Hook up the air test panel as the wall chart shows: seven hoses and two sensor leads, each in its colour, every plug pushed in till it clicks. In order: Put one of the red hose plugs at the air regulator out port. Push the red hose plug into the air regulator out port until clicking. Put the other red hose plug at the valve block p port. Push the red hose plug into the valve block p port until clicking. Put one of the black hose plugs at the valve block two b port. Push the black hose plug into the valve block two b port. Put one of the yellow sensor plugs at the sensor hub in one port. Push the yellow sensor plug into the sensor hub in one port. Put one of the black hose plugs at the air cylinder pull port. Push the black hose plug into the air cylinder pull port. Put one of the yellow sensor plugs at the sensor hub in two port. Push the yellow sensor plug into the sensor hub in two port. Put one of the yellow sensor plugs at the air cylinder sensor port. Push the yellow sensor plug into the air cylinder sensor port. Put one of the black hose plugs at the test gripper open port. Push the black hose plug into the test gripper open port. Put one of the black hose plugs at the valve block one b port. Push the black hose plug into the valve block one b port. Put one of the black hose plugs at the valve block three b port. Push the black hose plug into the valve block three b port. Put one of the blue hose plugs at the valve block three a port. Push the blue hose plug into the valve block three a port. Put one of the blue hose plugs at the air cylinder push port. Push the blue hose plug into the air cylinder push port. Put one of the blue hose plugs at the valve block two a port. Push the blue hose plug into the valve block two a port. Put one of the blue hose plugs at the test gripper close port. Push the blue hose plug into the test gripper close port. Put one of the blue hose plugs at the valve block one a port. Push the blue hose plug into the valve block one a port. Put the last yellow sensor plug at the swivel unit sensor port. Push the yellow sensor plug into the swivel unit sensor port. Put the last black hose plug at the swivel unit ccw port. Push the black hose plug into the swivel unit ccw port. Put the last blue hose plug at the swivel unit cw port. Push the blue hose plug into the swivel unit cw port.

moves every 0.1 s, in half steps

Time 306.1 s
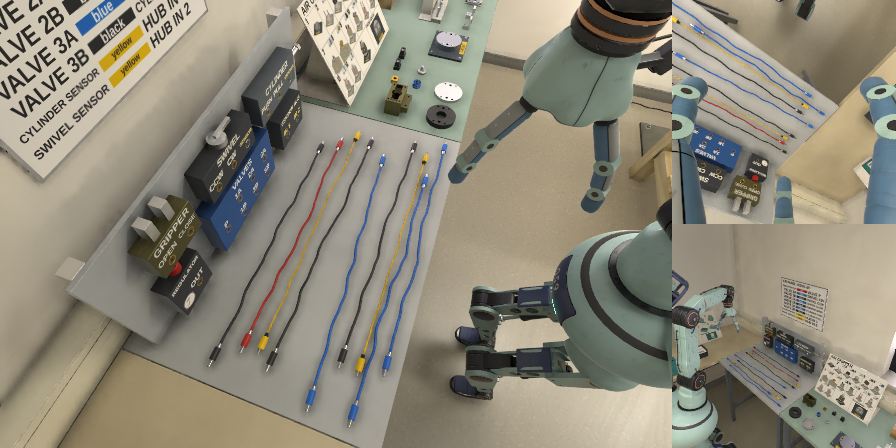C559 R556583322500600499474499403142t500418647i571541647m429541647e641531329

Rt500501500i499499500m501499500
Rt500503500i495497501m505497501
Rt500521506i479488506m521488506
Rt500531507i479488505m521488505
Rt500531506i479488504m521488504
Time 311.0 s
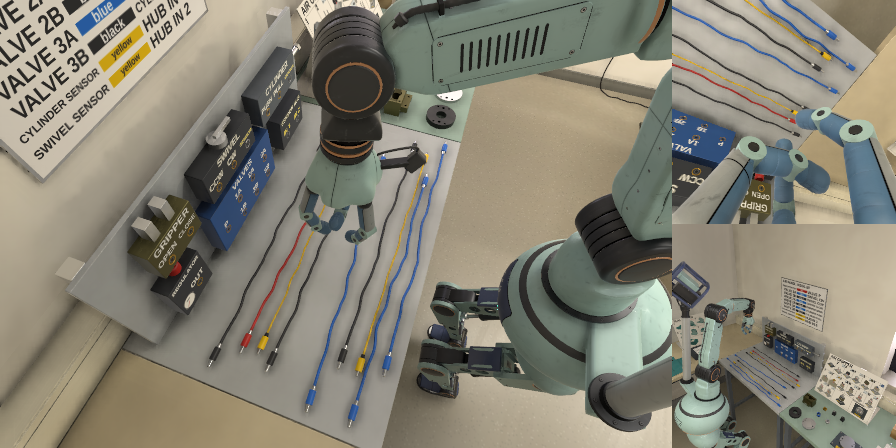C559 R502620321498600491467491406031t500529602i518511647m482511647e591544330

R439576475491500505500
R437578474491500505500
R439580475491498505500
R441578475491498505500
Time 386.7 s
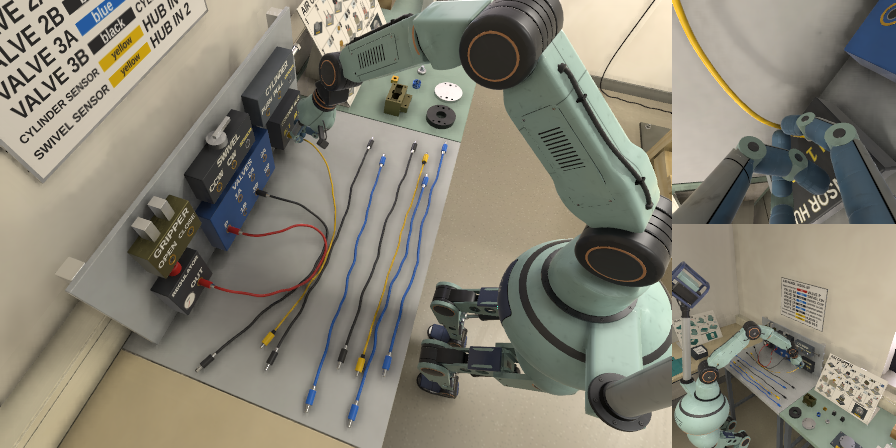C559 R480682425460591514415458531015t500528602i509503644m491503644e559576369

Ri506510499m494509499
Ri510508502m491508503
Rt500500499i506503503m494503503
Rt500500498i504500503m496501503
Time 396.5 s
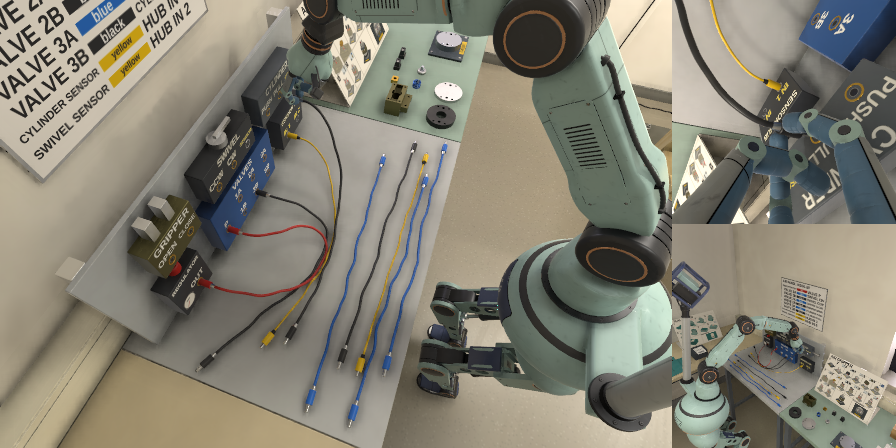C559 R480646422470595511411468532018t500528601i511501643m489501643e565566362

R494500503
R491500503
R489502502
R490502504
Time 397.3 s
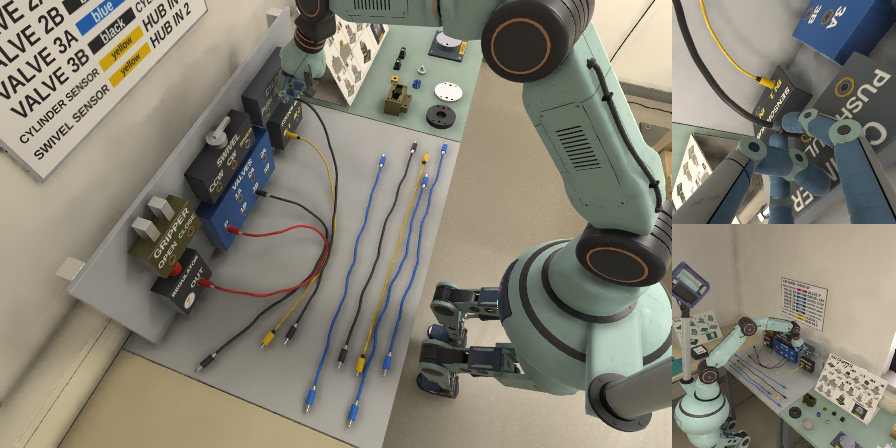C559 R477646423470595511411468532018t500528601i511500643m489500643e563569364

R490502504503500506500
R490500504503500509500
R493500504504500510500
R499500501504500510500
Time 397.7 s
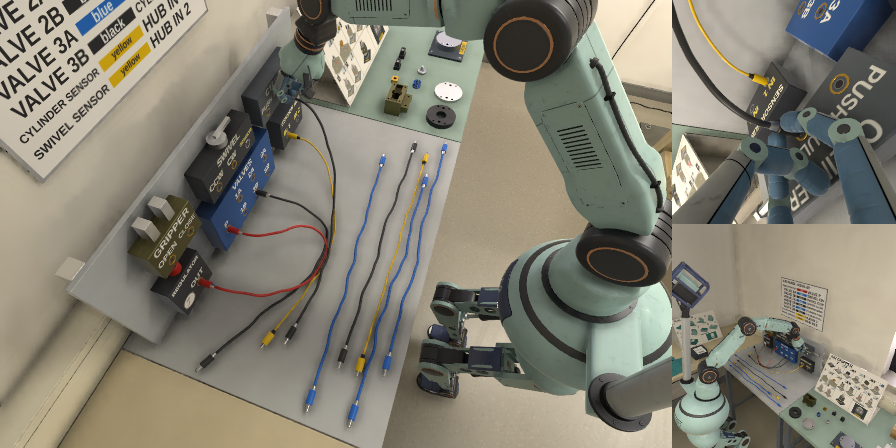C559 R475647423466593512413463532018t500528601i511499642m489499642e564568363

R504500499503500509500
R506500497503500506500
hold
hold
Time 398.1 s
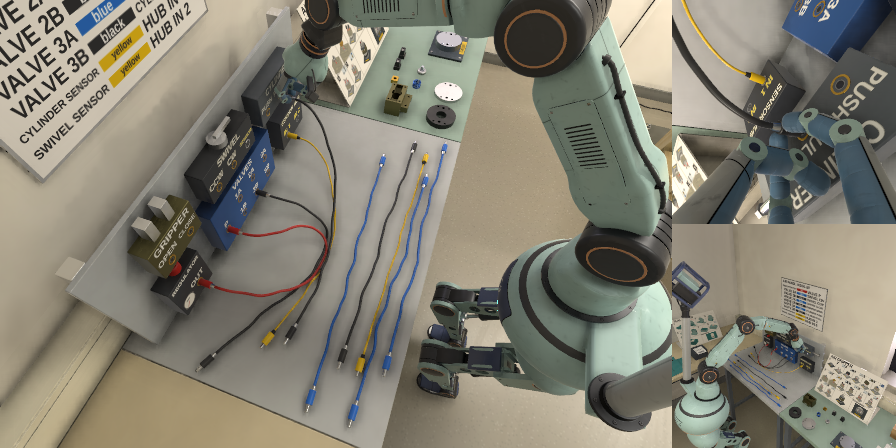C559 R476647423461591514415458531018t500528601i511500643m489500643e566565362

Rt500500501i485500492m515500492
Rt500500502i508505499m492505499
hold
Ri509504499m491504499
Ri508505502m492505502
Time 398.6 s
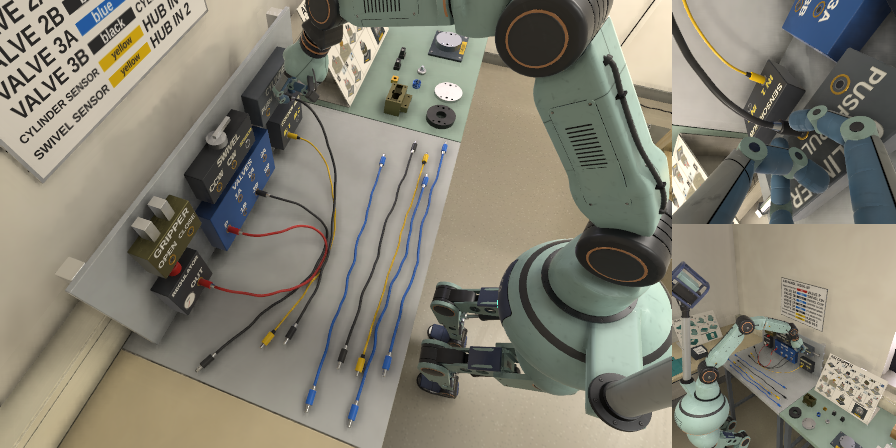C559 R476647423461591515415458531027t500528603i518505641m483505642e566565362

Rt500500498i501504503m498504503
Ri497503504m502503504
Rm504502503
Ri497501502
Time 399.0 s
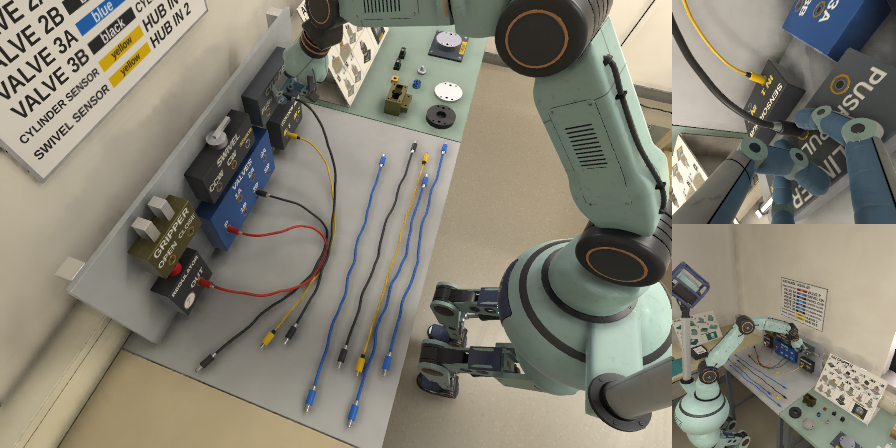C559 R476647423461591515415458531030t500528601i518509645m481509646e566565362

Rt500500501
hold
Rt500500501
Rt500500501
hold
R510502496
R519506494
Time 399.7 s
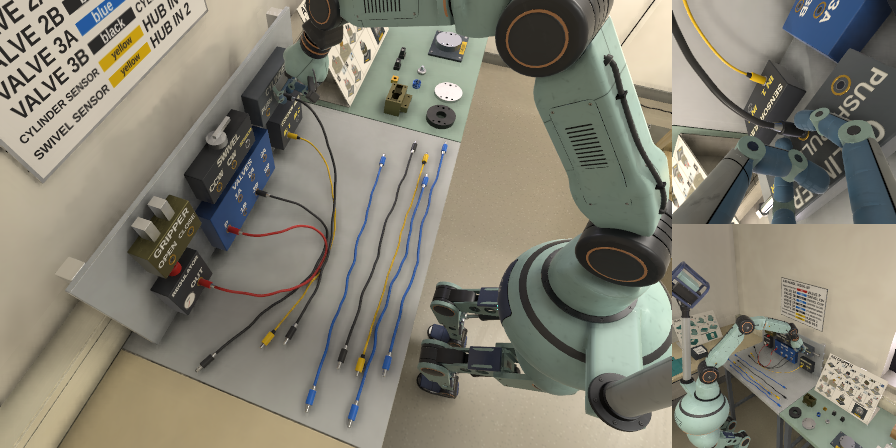C559 R477647423461591514414458531029t500528602i517510646m483509646e566565362

R519504494
R513504496
R507502499
hold
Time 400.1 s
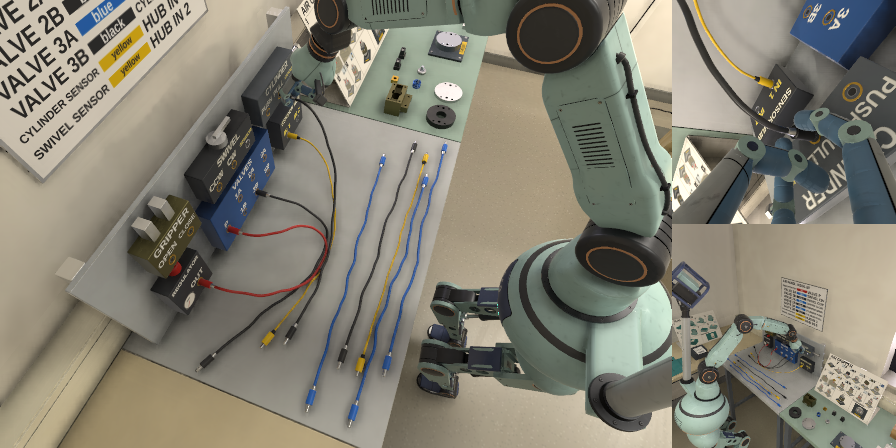C559 R480648422461591515415458531029t500528602i517510646m483509646e568563361

hold
Ri492495500m508495500
Ri490495500m509495500
Ri490494499m510494499
Ri490494497
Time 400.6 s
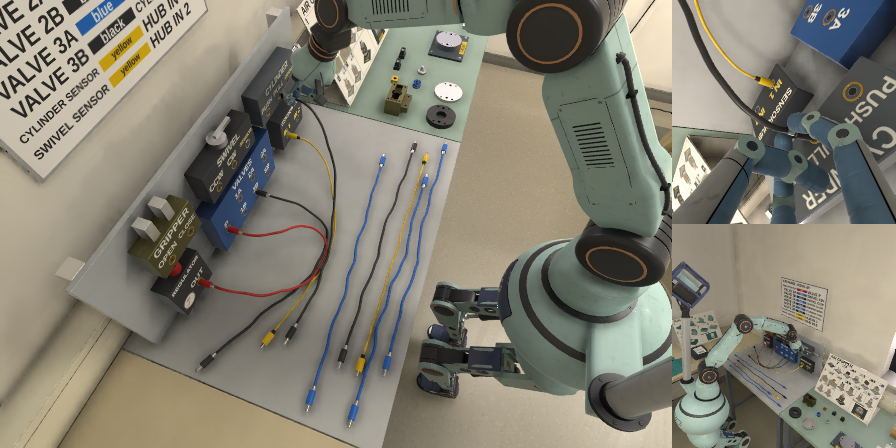C559 R480648422461591515415458531020t500528602i511506647m489506647e568563361

Ri487493495m510495497
Ri485493493m514494494
Ri483493491m517495493
Rt500500499i480494488m519495490
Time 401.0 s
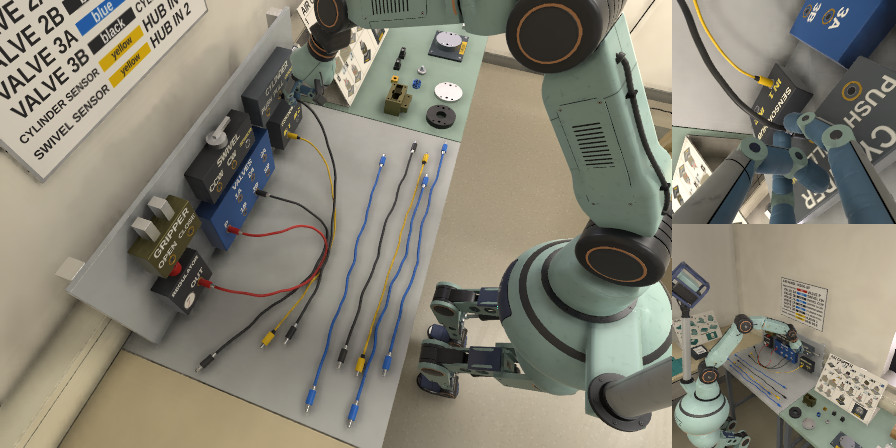C559 R480648422461591515415458531016t500528602i509503648m491503648e568563361

Ri480495488m521496488
Ri479497488m521498488
hold
hold
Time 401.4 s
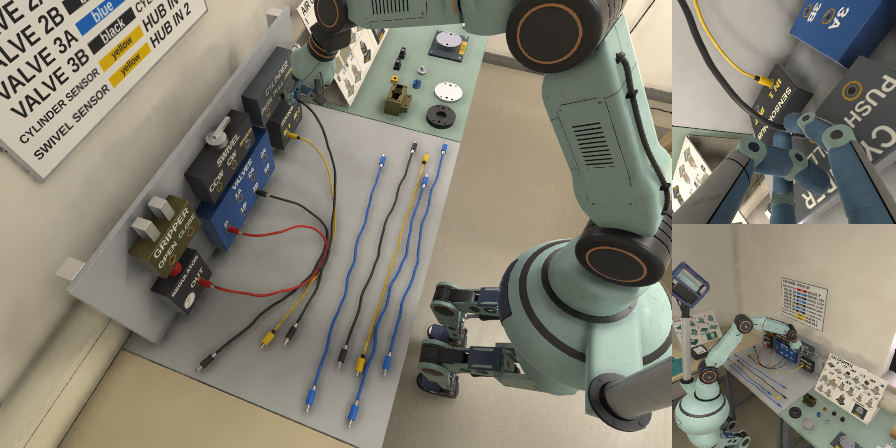C559 R480648422461591515415458531016t500528601i509504648m491504647e568563361

hold
R496500501
R491500505
R487498507
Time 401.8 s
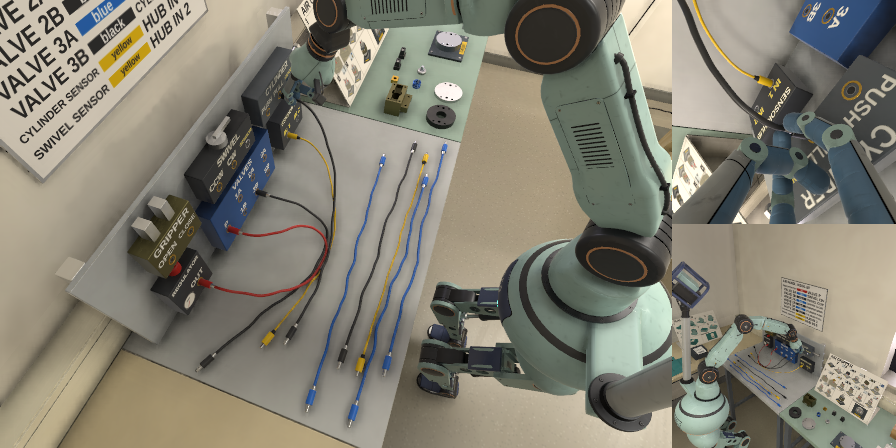C559 R479648422461591514414458531015t500528602i509502647m491502647e568564361

R483498508
R478498509t500500499i493504497m506504498
R476500509i490509497m509508498
R476500509i488511497m510512498
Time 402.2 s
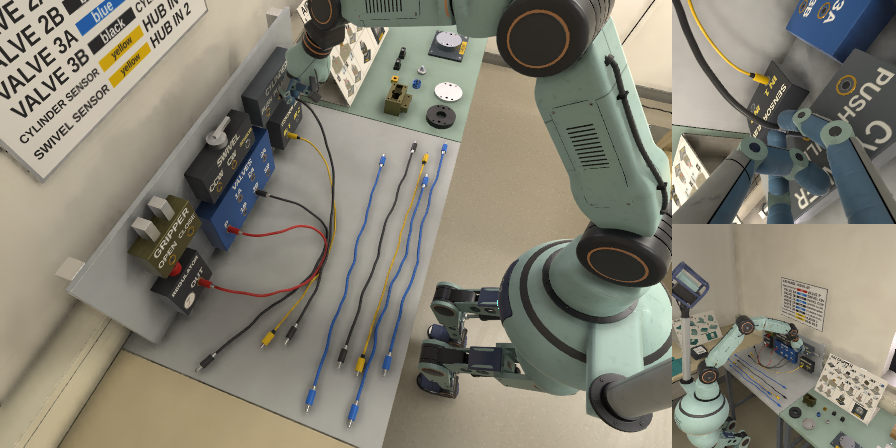C559 R477647423461591514414459531016t500528601i510497645m491497645e566566362

R480500508t500500501i488511497
R481500506t500500502i487510497
R480500508i486510498m510512499
hold
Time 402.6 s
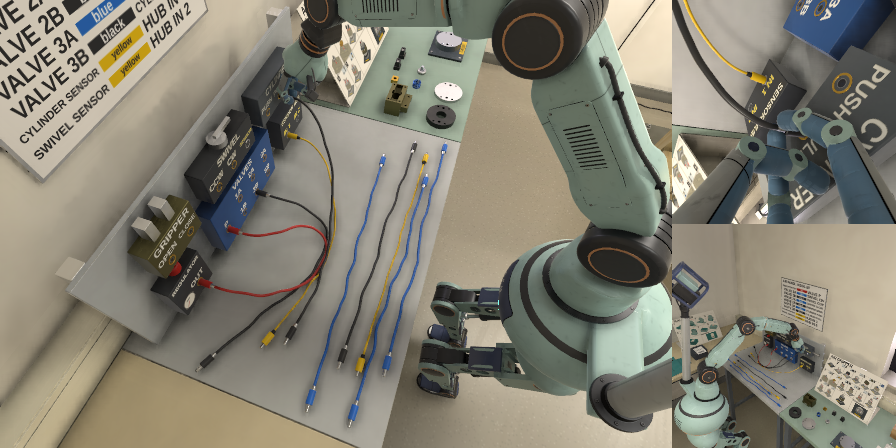C559 R476647424462591514414459531016t500528602i510495644m491496644e565567363

hold
R493502504
R501502501
R511502498
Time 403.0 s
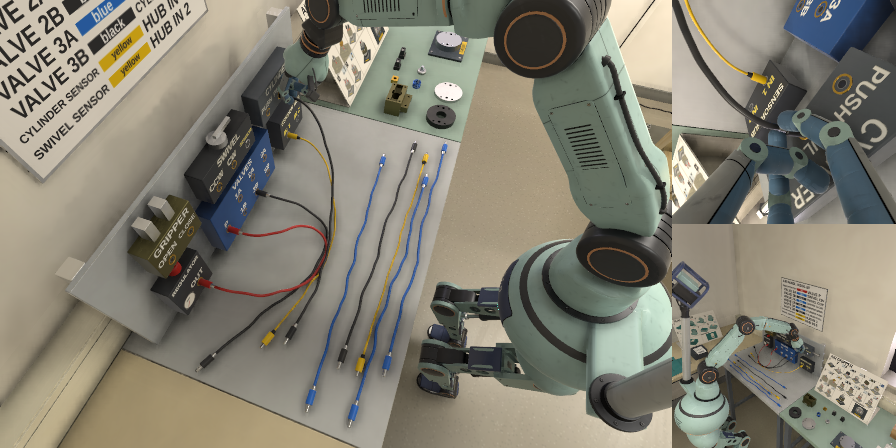C559 R477647423461591514414459531015t500528602i509498646m491499646e566566362

R517502495
R513500496
Ri495498497m505496497
Ri492493493m509491494
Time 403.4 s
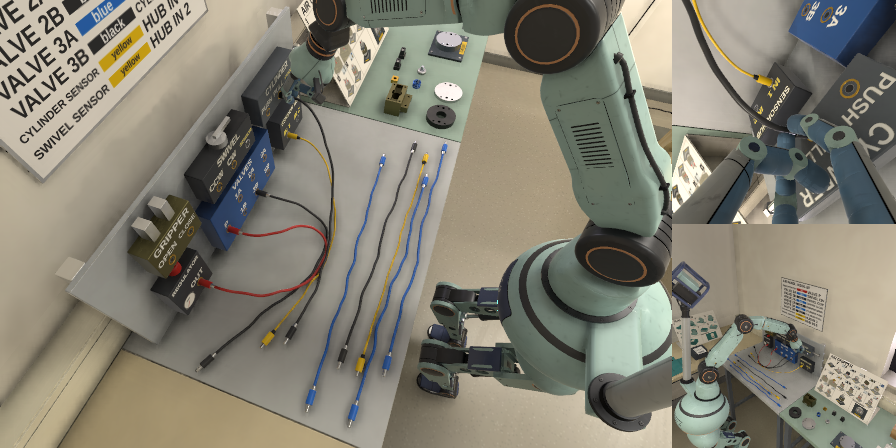C559 R479647422461591514415458531019t500528602i509507648m491508648e568563361

Ri490491493m510490494
Ri502500497m496501498
Ri508506499m492506499
R504500499t500500498i507508499m492507499
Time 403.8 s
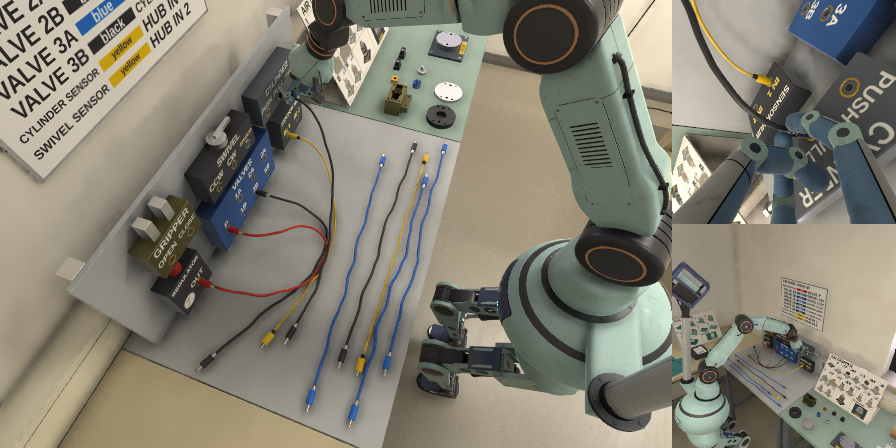C559 R479647423461591515415458531020t500528603i512506646m488506646e568563361

Ri509508502m492507501
Ri504503501m496502501
Ri501500501
Rt500500501i499498500m500499500
hold
Rt500500502
Rt500500501
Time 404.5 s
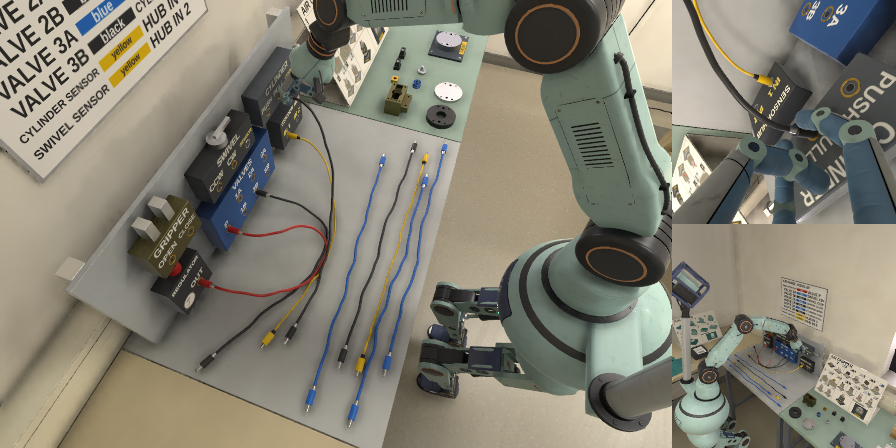C559 R479647422461591515415458531031t500528602i518510647m482511647e568563361

Rm500499500
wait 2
R510482496
R522460491
R534448487500510500500
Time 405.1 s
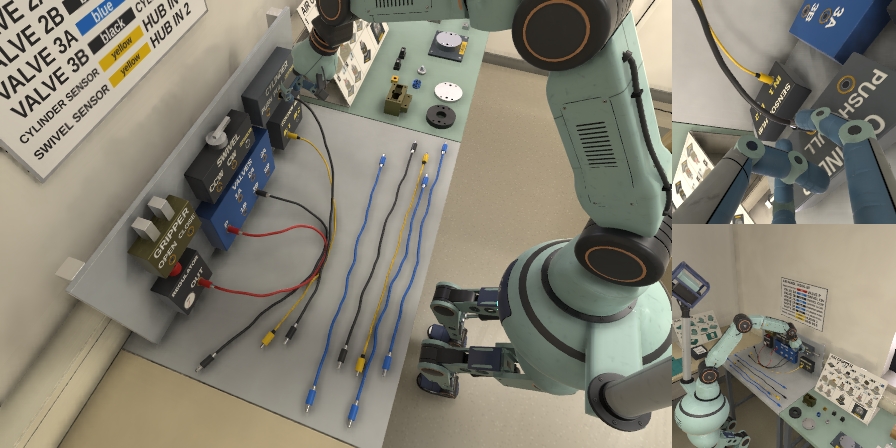C559 R481643422461591515415458531031t500528602i518510647m482510646e570561359

R544448486499520499500
R556460486499528499500
R566476488499534499500
R570498490497536497500
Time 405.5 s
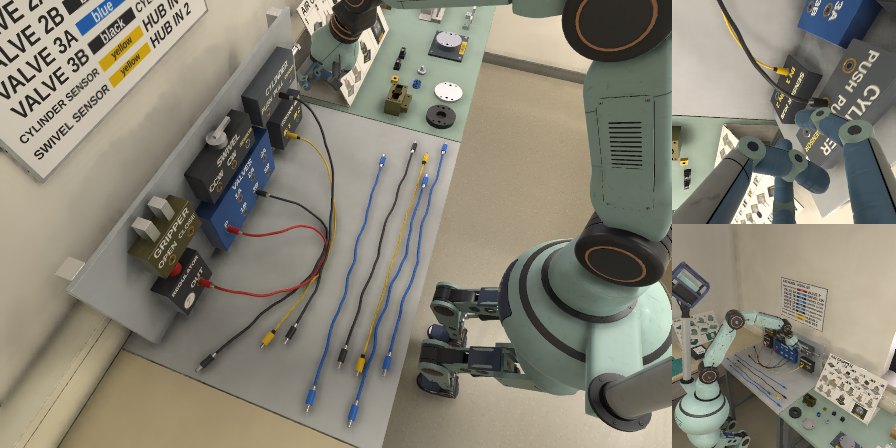C559 R493635419465591521422459547031t500528602i518510647m482510646e579552352

R570516490497536497500
R564530492499536496500
R562538494499536496500
R560544496499536499500
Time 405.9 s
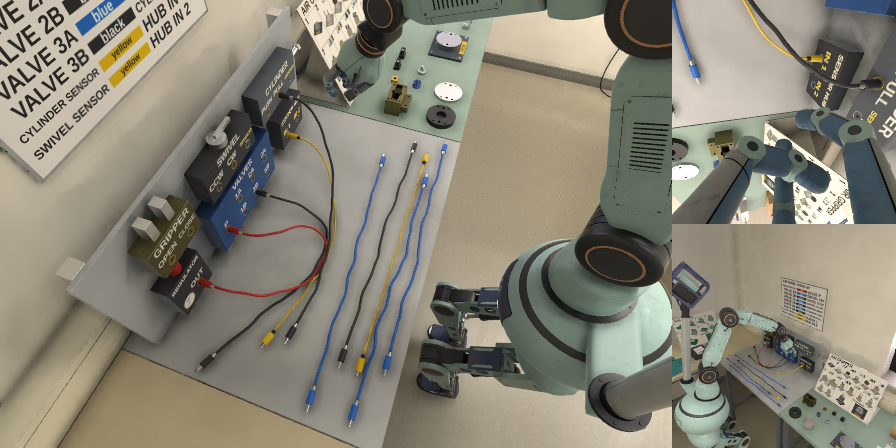C559 R506639418472592528435461565031t500528602i518510647m482510646e585548347

R557546499499536499500
R555550498497536497500
R554550499497536497500
R555550498499536499500
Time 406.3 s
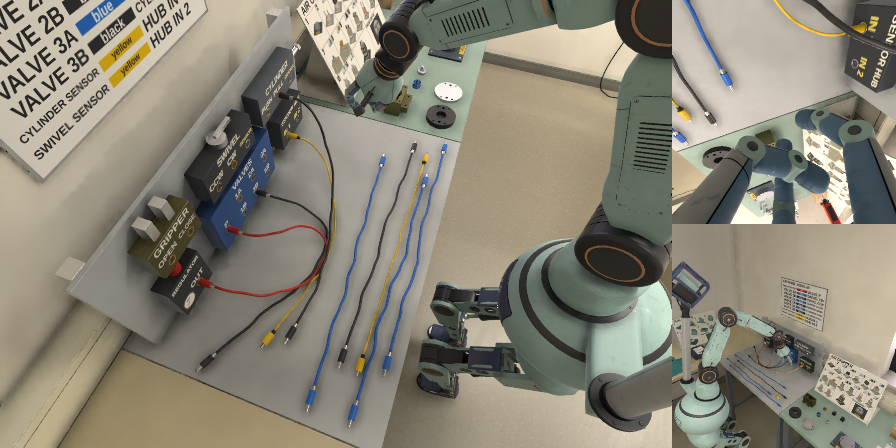C559 R521651418483593533457463582031t500528602i518510647m482510646e586548346

R555548498499536499500
R555548498497536500500
R555548498497536500500
R555548498499536499500
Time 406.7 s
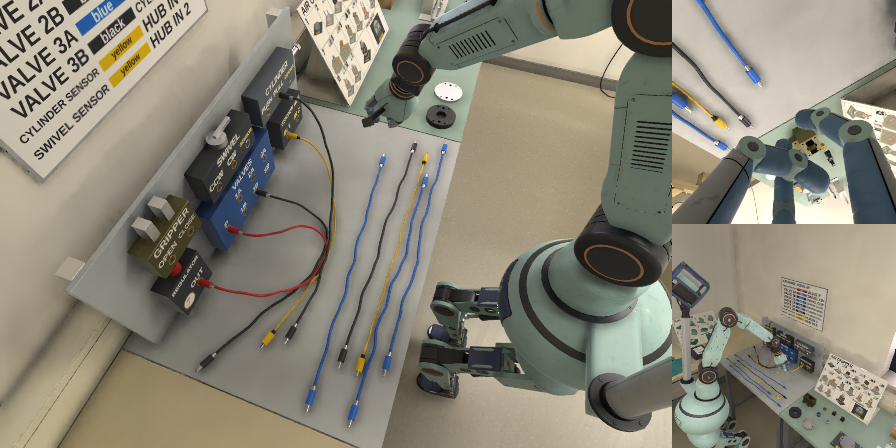C559 R531660417491593535477464591031t500528602i518510647m482510646e586548348

R558546498499538499500
R558546498497536500500
R557546496497536500500
R558546495497536500500
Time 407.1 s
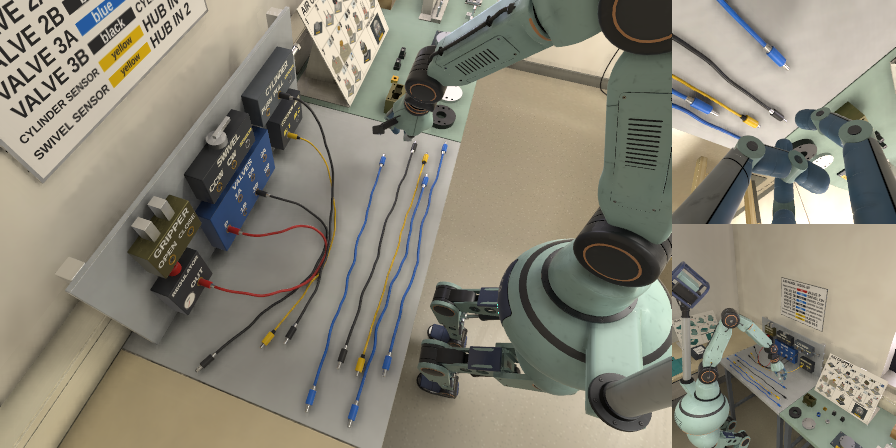C559 R544670417500594534503466594031t500528602i518510647m482510646e584550351

R558542498497536500500
R552538498497532500500
R548534496499526499500
R538526497500516500500
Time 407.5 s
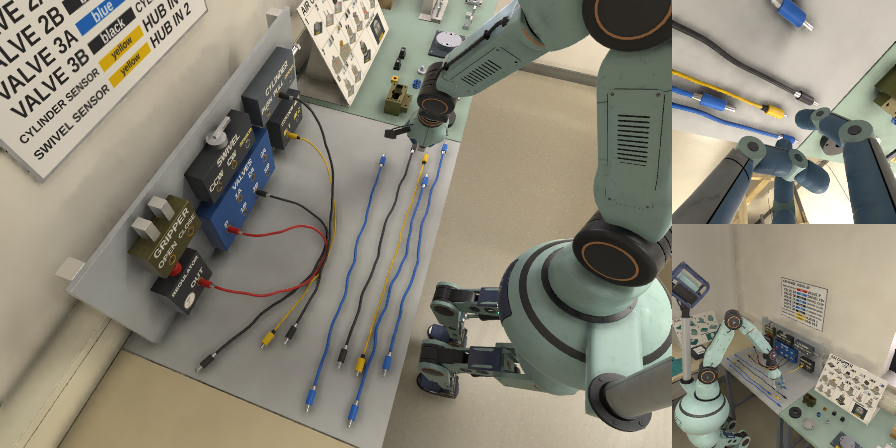C559 R558680416510595531528468590031t500528602i518510647m482510646e583551355

R528520498500508500500
R517512498
hold
hold
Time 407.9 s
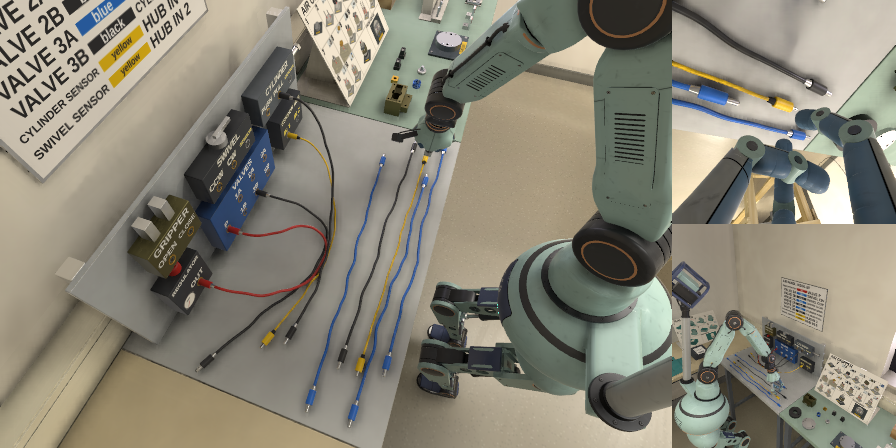C559 R562683416511595531531468589031t500528602i518510647m482510646e583552356

hold
R492516500500502500500
R486532499500504500500
R487540498500504500500
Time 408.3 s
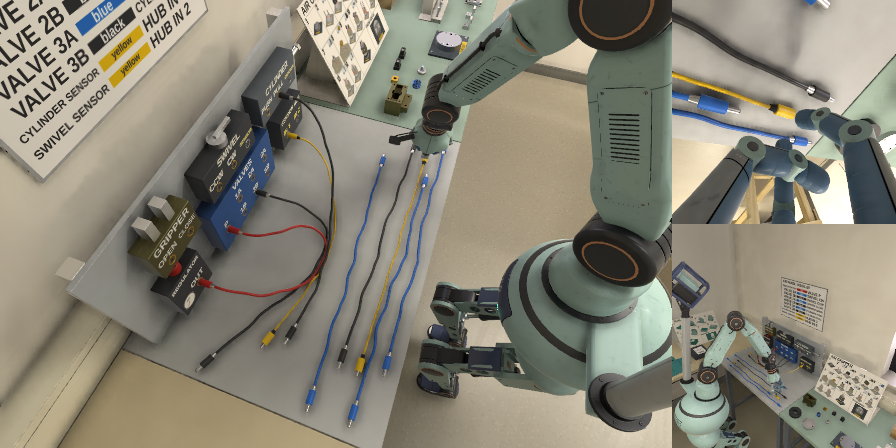C559 R560686416511595530533468589031t500528602i518510647m482510646e581554358

R496540498
R499536499
R497528500
R497518500
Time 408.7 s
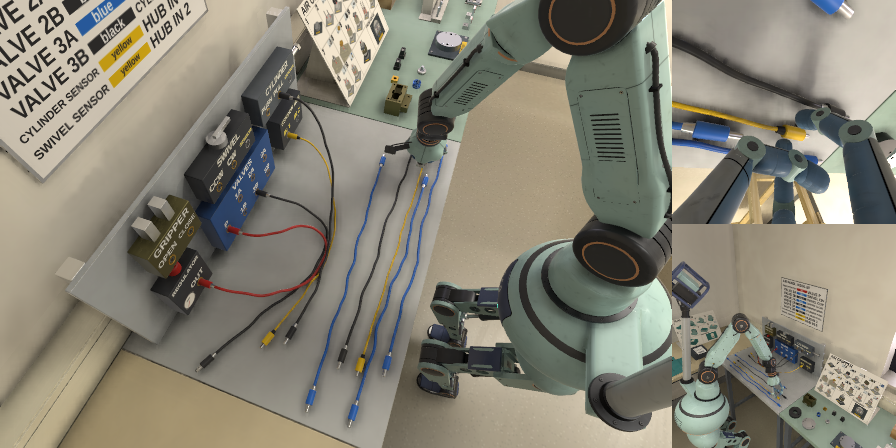C559 R559694416512595530534468588031t500528602i518510647m482510646e576558362

R500510500
hold
hold
R500498500i501500500m501500500
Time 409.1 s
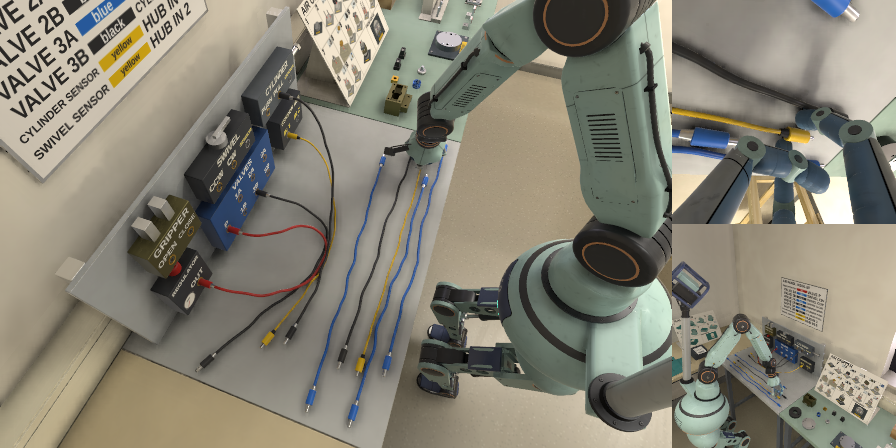C559 R559695416511595530534468588031t500528602i518510647m482510646e576559363

R500496500
hold
hold
Ri499500500m499500500
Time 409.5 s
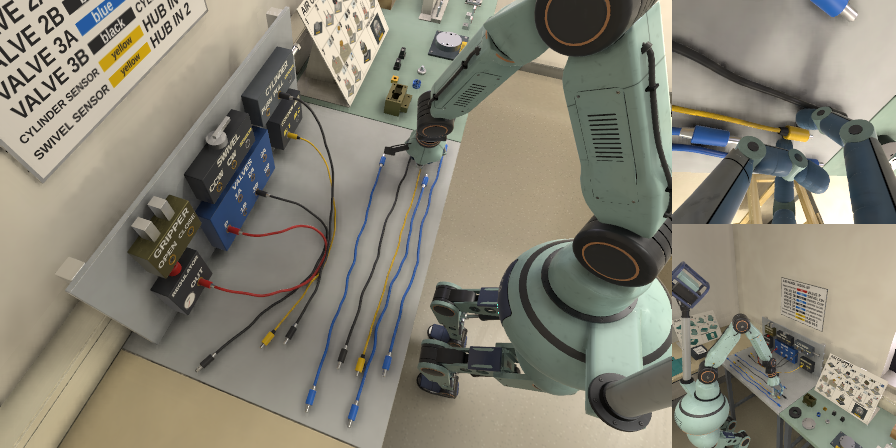C559 R559694416511595530534468588031t500528602i518510647m482510646e576559363

hold
hold
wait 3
Ri492495500m508495500
Ri482490490m518490490
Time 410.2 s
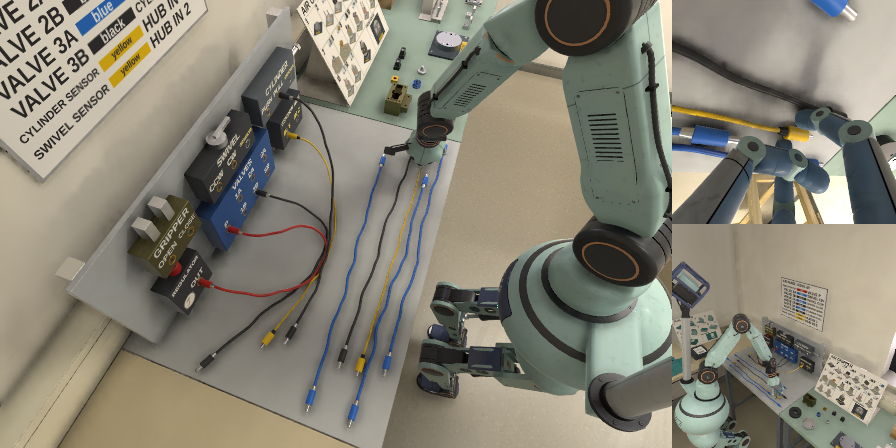C559 R559694416511595530534468588029t500528602i517510647m483510647e576559362

Ri482490490m518490490
Ri483490488m518491488
Ri481494488m519494488
Ri481497488m519497488
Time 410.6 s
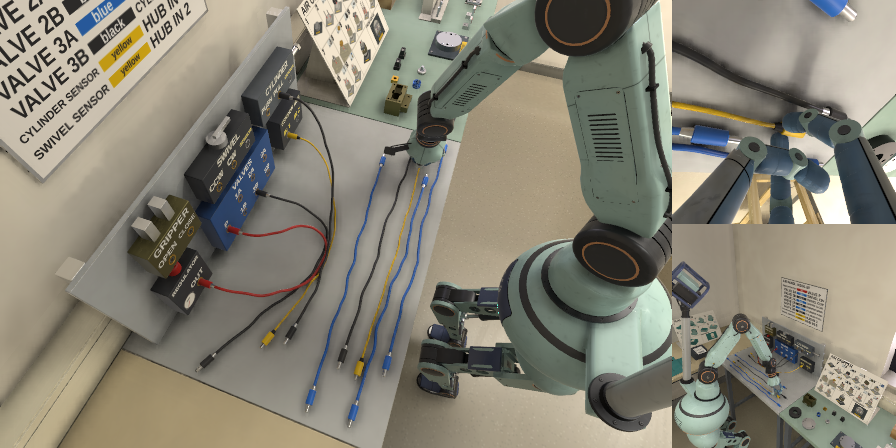C559 R559694416511595530534468588018t500528602i511500643m489501643e576559362

Rt500500499m519498489
hold
Rt500500499
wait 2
R504478499
R509452497500498500500
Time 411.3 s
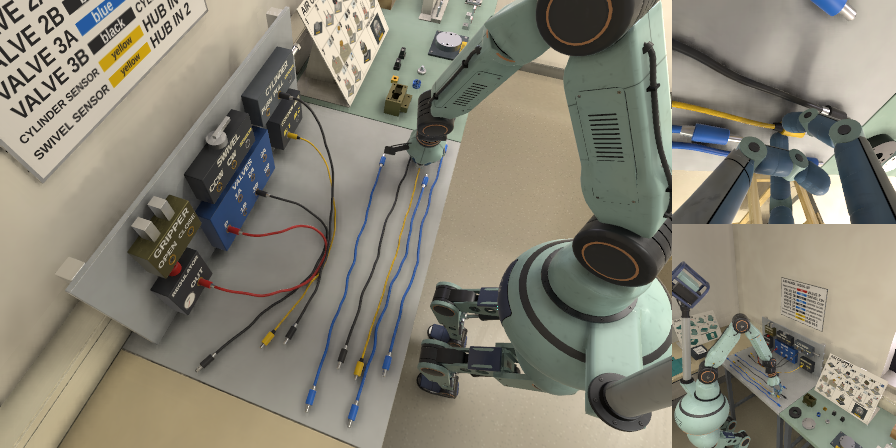C559 R560693416511595530534468588018t500528601i511501643m489501643e577558361

R513434496500486500500
R514424495499474499500
R509416497499466499500
R501416499500464500500
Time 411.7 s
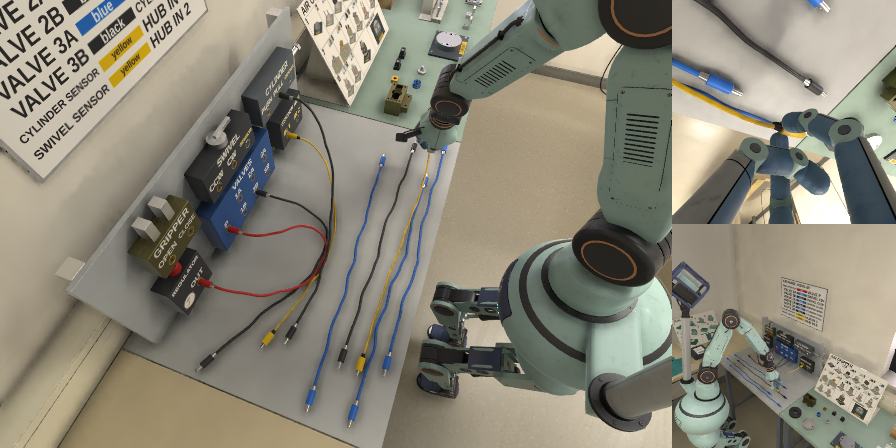C559 R562677415506595532518468593018t500528601i511501643m489501643e588548351

R493416504500462500500
R481418509499462499500
R467426514500462497500
R455436520501460499500
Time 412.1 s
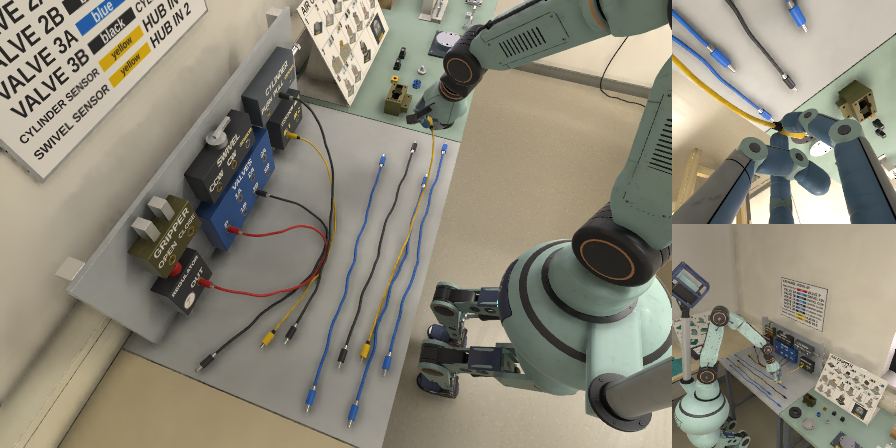C559 R558659416497595532492468594018t500528601i511501643m489501643e596543341

R443446523500460500500
R435456527499462499500
R430468530499462499500
R425478531500462500500
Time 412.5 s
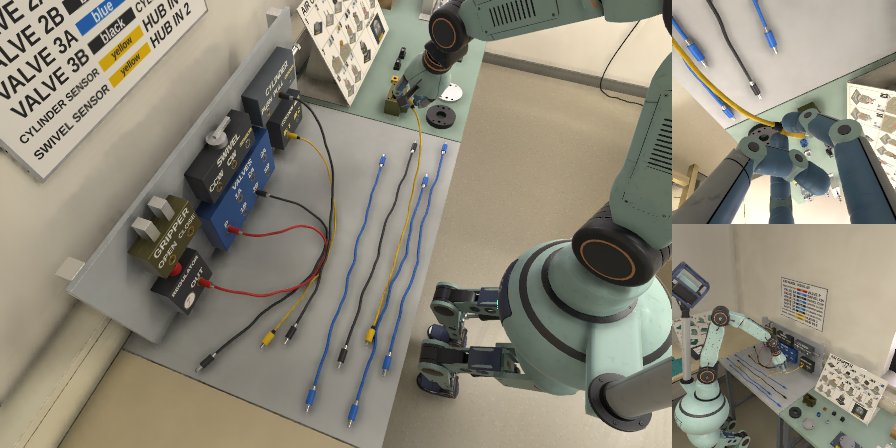C559 R544649422489595530464468588018t500528601i511501643m489501643e594544343

R424484533501462501500
R424490533500460503500
R422498531499460501500
R422506531500462500500
